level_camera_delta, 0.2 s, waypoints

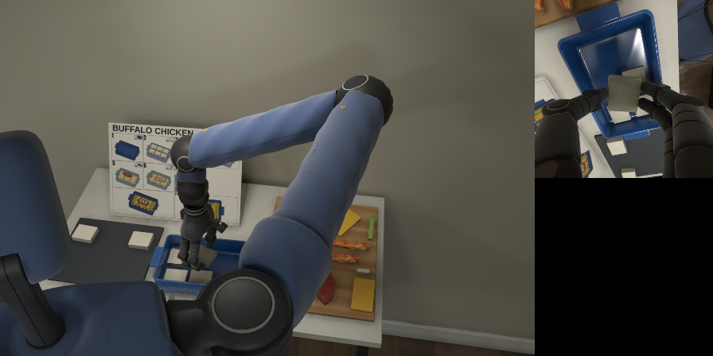R -201 1228 965, 0 100 0, -46 0 -89, 49, tips 0 -36 176, 15 35 178, -15 35 178. Camera 1332, -1 70 72, 100 2 0

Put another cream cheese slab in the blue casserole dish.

R529502497500483500485t500509498i500491498m500491498
